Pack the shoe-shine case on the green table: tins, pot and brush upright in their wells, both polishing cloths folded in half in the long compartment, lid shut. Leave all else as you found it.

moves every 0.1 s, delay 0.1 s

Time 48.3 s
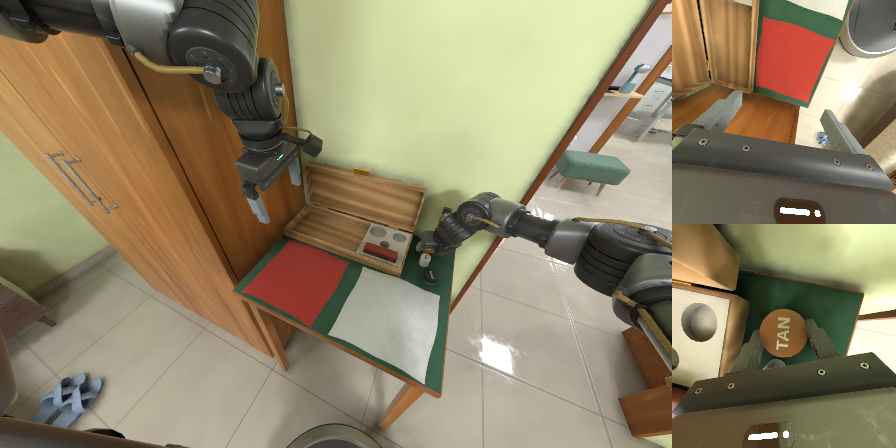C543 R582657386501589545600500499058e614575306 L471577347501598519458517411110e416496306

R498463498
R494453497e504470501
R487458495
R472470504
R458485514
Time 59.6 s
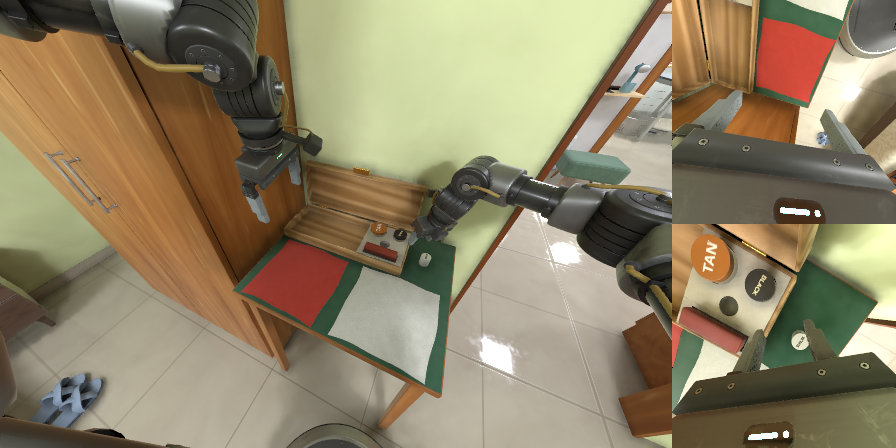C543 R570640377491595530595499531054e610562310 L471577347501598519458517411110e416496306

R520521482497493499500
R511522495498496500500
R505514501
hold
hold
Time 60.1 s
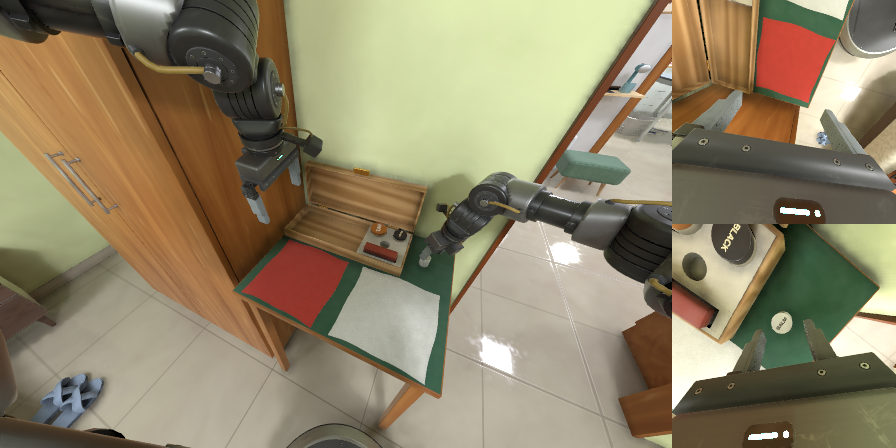C543 R577647371489596525592500540054e619565305 L471577347501598519458517411110e416496306

hold
hold
R497509503
R495517507
R495522506
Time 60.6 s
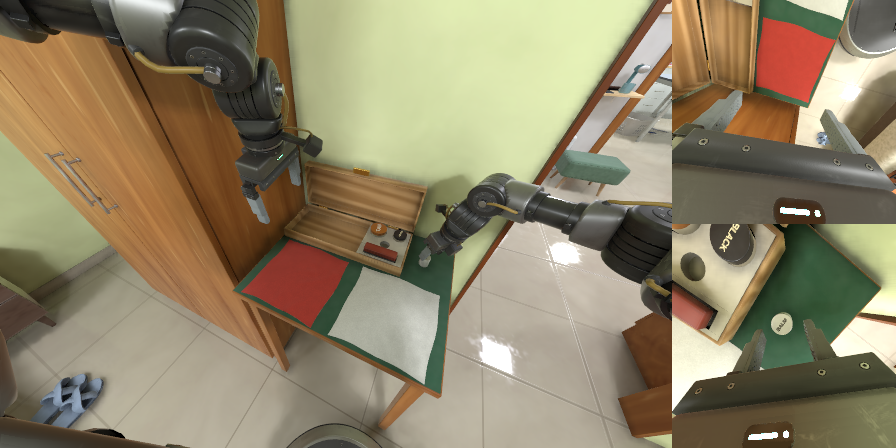C543 R576649371489596525592500540054e618566305 L471577347501598519458517411110e416496306

R497519504
R499513500
R500505500
R500501500
hold
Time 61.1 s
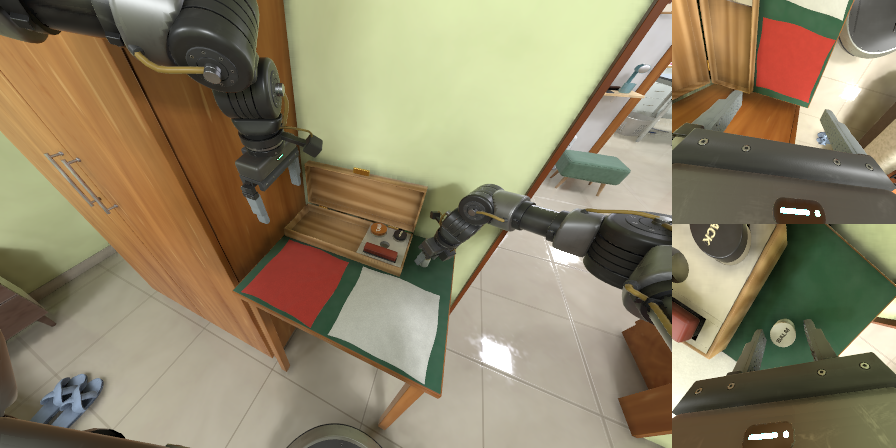C543 R575656373489596525592500540054e615571307 L471577347501598519458517411110e416496306

hold
R500500500500500500460
R500500500500500500460
R500500500500500500460
R500500500500500500460
R500499500500500500464
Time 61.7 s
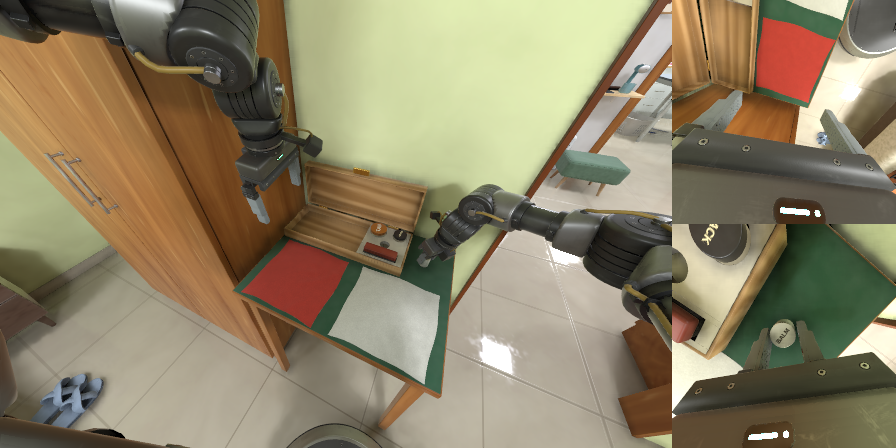C543 R575656373489596525592500540031e615571307 L471577347501598519458517411110e416496306

hold
R500489500
R500471500
R497457501500501500500
R493454502500502500500e497471503 Le500500500
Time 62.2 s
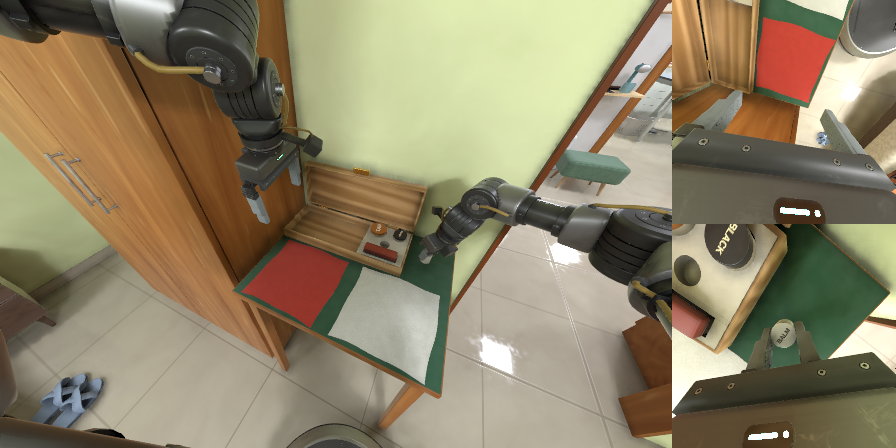C543 R575649373489596526592500539030e616568306 L471577347501598519458517411110e416496306

R481464506500507500500
R465479512499513500500
R452492518499517499500
R446498520500519499500
R447501520501520500500
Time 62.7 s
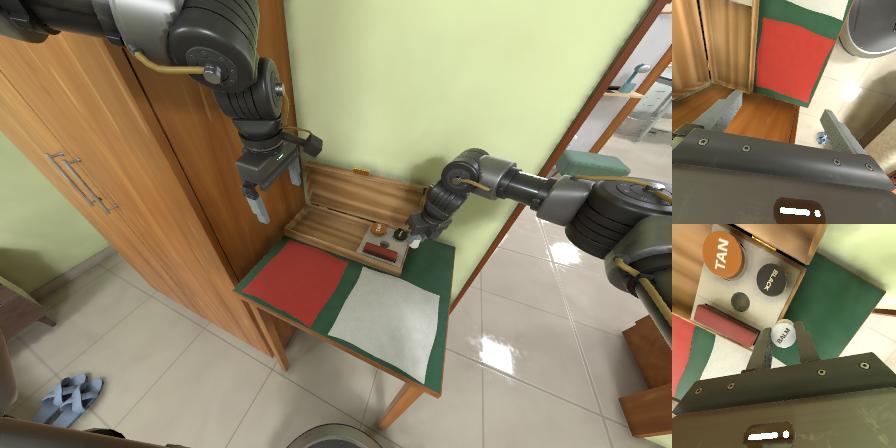C543 R561637378494596526598500522030e605560312 L471577347501598519458517411110e416496306

R452503518501519500500
R464509515500515500500
R480519511
R494521508
R500513504501500500500
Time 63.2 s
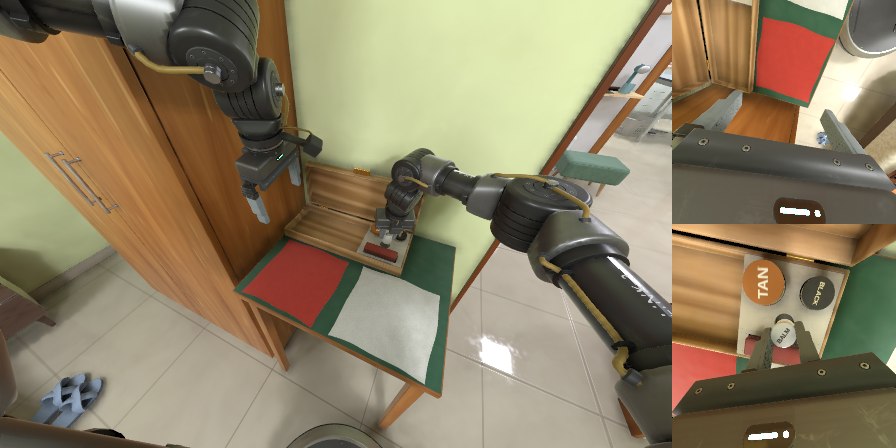C543 R543642385501596527600500498030e580563320 L471577347501598519458517411110e416496306

hold
R500500499
hold
hold
R499503500
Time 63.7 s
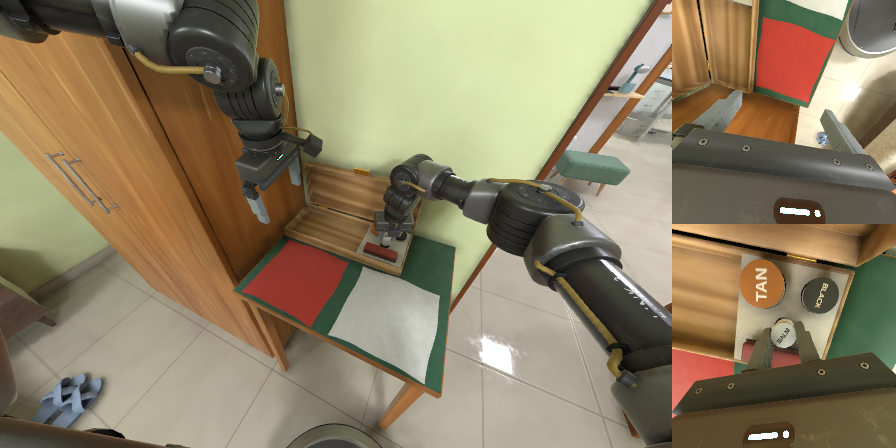C543 R543644386501596528600500498030e579565320 L471577347501598519458517411110e416496306

R499506499
R499509499e497502501
R499509499
R500509500
R500509499
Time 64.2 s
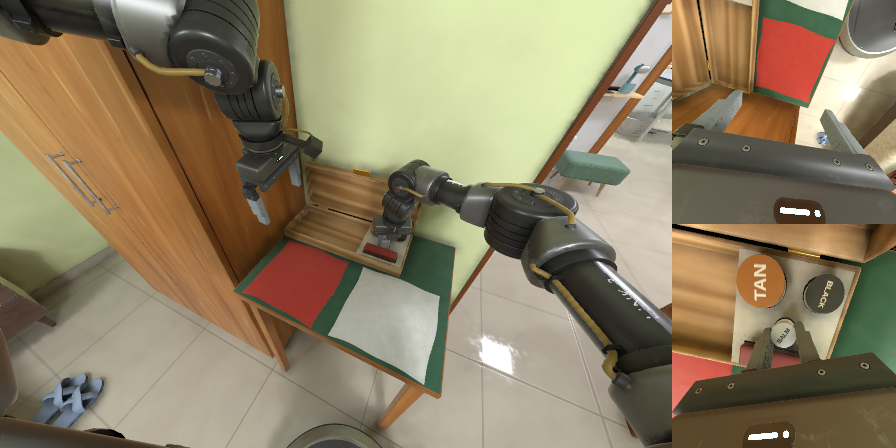C543 R543648386501596528600500498030e578567320 L471578347501598519458517411110e416496307

hold
hold
R500500500
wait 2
R500500500500500500513
hold
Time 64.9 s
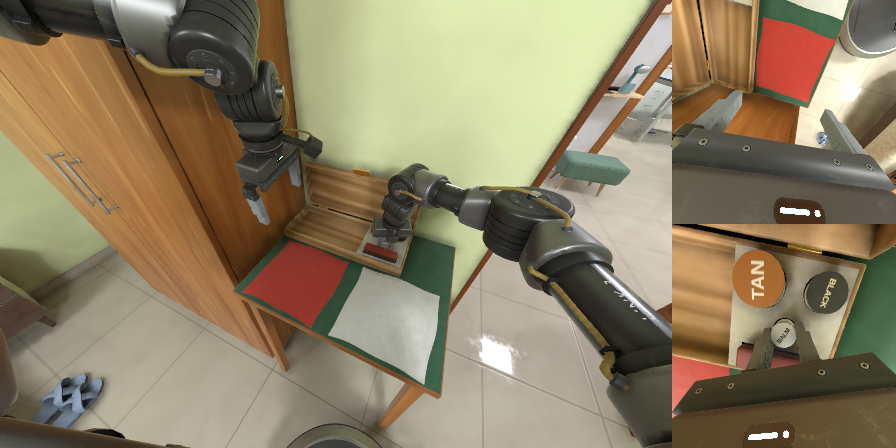C543 R543650386501596528600500498030e578569320 L471578347501598519458517411110e416496307

hold
hold
R500494499
R499484498
R499475497
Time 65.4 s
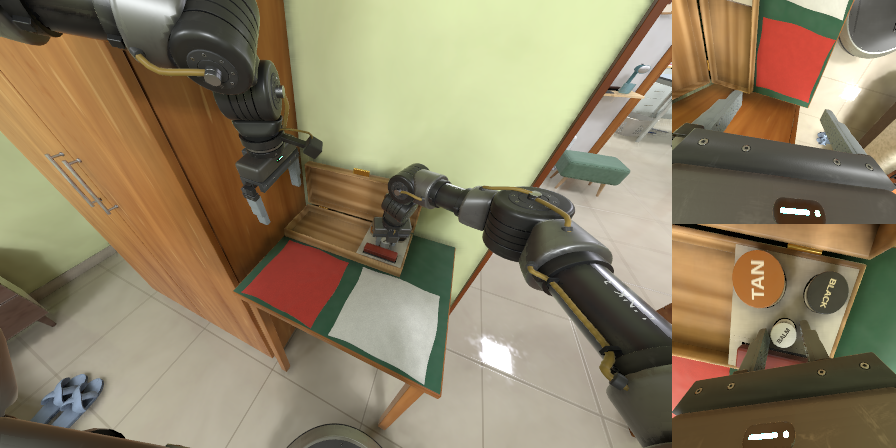C543 R543649385501596528600500498043e578568320 L471578347501598519458517411110e416496306

R499472497
R493477495501496500500 L498507504500500500492
R483487491502489499500 L494520511501500501500
R475496487503483498500 L491532518501500502483
R471499486503480498500 L490537521501500502500
